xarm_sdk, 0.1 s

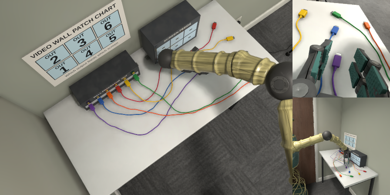R 813 -403 74, -33 -73 -60, -91 41 0, 46. Base. Camera 478 51 1185, 31 -11 -94, -54 -84 -8
arm.set_servo_cartesian([813.3, -403.3, 74.1, -180.0, -53.4, -114.0])
arm.set_gripper_position(350)
base.move(0.0, 0.0, 0.0)

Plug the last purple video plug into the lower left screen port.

arm.set_servo_cartesian([812.0, -407.5, 71.1, -179.8, -53.3, -115.6])
